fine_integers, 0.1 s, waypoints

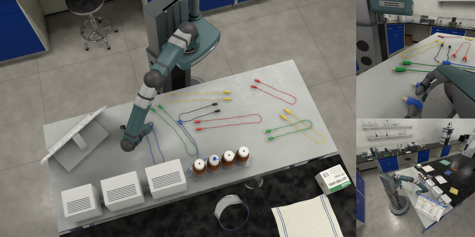R 164 -454 11, -55 21 -81, 35 94 0, 13, tips 18 27 106, 17 67 108, 6 44 74. Base. Camera 934 -837 1943, -31 26 -91, 69 72 -3
16440,-45412,1145,-4538,-24754,-1469,1340,1768,2703,10600,1748,6692,10761,622,4392,7443,0,0,0

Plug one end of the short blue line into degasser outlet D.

16419,-45375,-552,-4553,-24771,-1460,1286,1764,2683,10601,1745,6739,10756,602,4337,7502,35,0,-8
